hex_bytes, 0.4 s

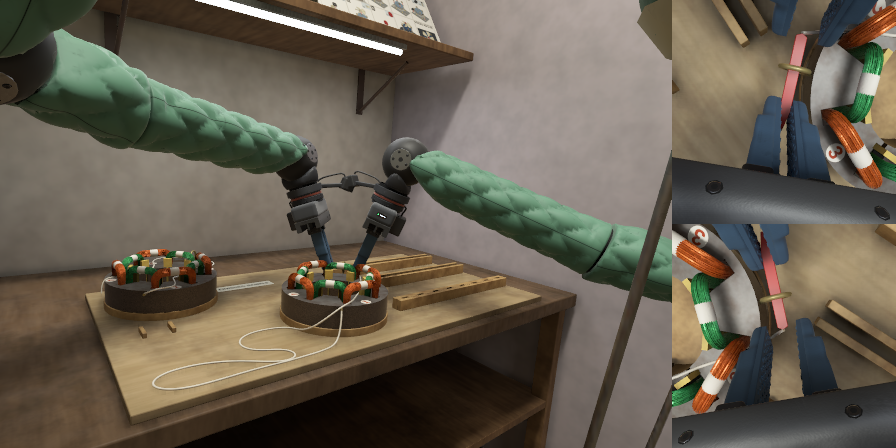R 58 193 778, -34 94 5, 16 0 99, 20. L -8 199 789, 34 94 -5, -15 0 -99, 7. Base. Camera 1115, 1 15 99, 100 -6 0

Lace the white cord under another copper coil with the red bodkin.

84C7A66BC7D07F9884D1667F80377D7B18228D0FFF800800800
